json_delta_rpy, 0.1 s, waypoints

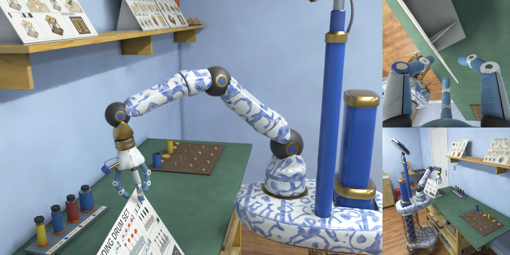R 494 293 257, -16 -2 -99, 62 -78 -8, 51, tips 0 -34 147, 30 17 146, -29 17 146. Base. Camera 42 1273 772, 26 -92 -28, -96 -26 -3

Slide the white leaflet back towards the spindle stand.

{"arm": {"position": {"x": 0.9, "y": -0.6, "z": 1.0}, "rotation": {"roll": -0.3, "pitch": 0.0, "yaw": 0.0}, "grip": 0.29, "thumb": {"thumb_x": 0.0, "thumb_y": 6.6, "thumb_z": 0.0}, "index": {"index_x": -4.0, "index_y": -2.0, "index_z": 0.0}, "middle": {"middle_x": 4.0, "middle_y": -2.0, "middle_z": 0.0}}, "base": {"forward": -0.1, "left": 0.1, "turn_left": 0.0}}
